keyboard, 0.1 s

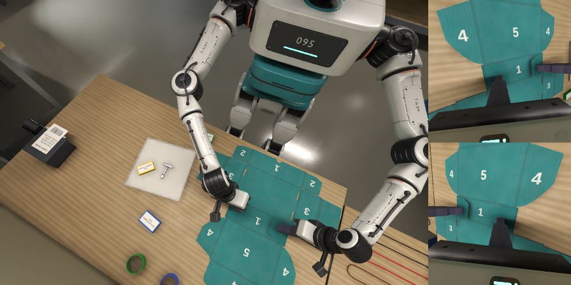R 119 786 94, 37 91 -18, -82 41 39, 0. L 266 787 25, -37 91 17, -82 -41 39, 0. Base. Camera 809, 3 91 42, 100 -3 0

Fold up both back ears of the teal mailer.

R> a13 r12 w7 i1 j3 L> d13 r12 s5 k1 l3
